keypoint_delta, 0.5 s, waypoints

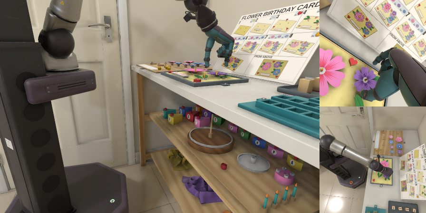R 219 62 714, 1 100 0, 94 -1 34, 48, tips 15 4 125, 15 89 126, 6 43 74, -10 40 66, -22 39 60. Base. Camera 901, 0 31 95, 100 0 0

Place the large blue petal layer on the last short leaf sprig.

R488490694505499502497499499t500499500i500500500r500500500l500500499 B500500500
